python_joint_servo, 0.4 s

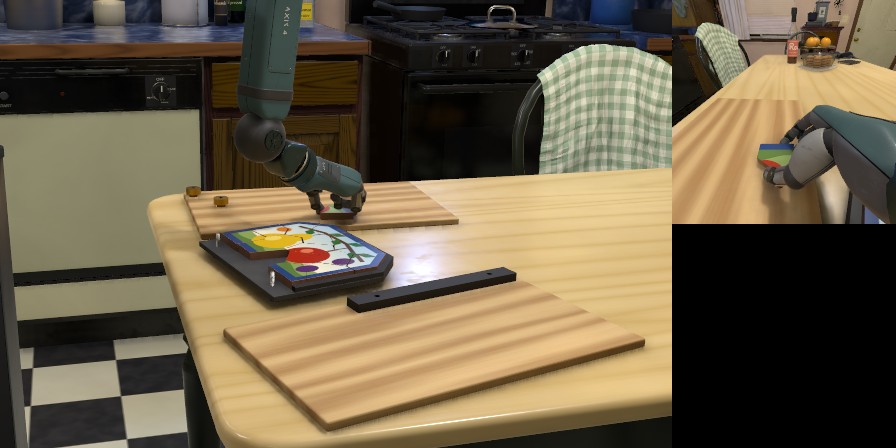R joints -39 98 90 -60 54, 427 341 770, 2 64 -77, 100 -3 0, 24, tips 16 19 124, 15 73 125, 6 44 72. Torso joints 877. Base. Camera 409 -1138 1198, 1 96 -29, 100 0 2
arm.servo_j([-0.677, 1.708, 1.571, -1.050, 0.948])
arm.gripper.move(0.024)
arm.move_thumb(0.016, 0.019, 0.124)
arm.move_index(0.015, 0.073, 0.125)
arm.move_middle(0.006, 0.044, 0.072)
torso.move(0.877)
base.move(0.000, 0.000, 0.000)

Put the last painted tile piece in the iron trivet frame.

arm.servo_j([-0.678, 1.697, 1.573, -1.023, 0.923])
arm.gripper.move(0.010)
arm.move_thumb(0.016, 0.023, 0.123)
arm.move_index(0.016, 0.068, 0.124)
arm.move_middle(0.006, 0.044, 0.066)
